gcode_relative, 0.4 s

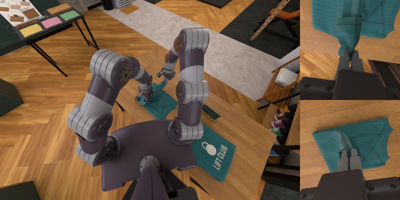R 470 -246 209, 0 0 -100, -83 -55 0, 7. L 349 -60 208, -1 1 -100, -83 -55 1, 8. Base. Camera 8 -13 862, 44 -10 -89, -21 -98 0

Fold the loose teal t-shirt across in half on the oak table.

T1 G91 G1 X-1.3 Y-0.9 Z0.4 A0.0 B0.0 C0.0 S7.8
T2 G91 G1 X-1.3 Y-0.9 Z0.4 A0.0 B0.0 C0.0 S8.0
M100 (base) 0.3 0.2 0.0
